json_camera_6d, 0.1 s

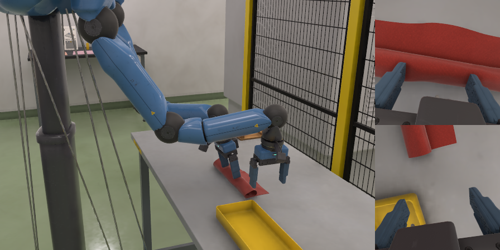R 257 178 1316, -2 91 41, 96 -10 27, 94. L 160 163 1527, 24 89 38, 32 30 -90, 94. Base. Camera 687, -1 -95 -32
{"right": {"position": [0.257, 0.178, 1.316], "rotation": [-0.286, -0.394, 0.873, 0.958, -0.101, 0.268], "gripper": 0.094}, "left": {"position": [0.160, 0.163, 1.527], "rotation": [0.918, -0.337, 0.209, 0.315, 0.302, -0.900], "gripper": 0.094}, "base": [0.000, 0.000, 0.000]}

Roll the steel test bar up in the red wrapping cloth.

{"right": {"position": [0.258, 0.179, 1.316], "rotation": [-0.286, -0.395, 0.873, 0.958, -0.100, 0.269], "gripper": 0.094}, "left": {"position": [0.180, 0.161, 1.533], "rotation": [0.919, -0.336, 0.208, 0.315, 0.304, -0.899], "gripper": 0.094}, "base": [0.000, 0.000, 0.000]}
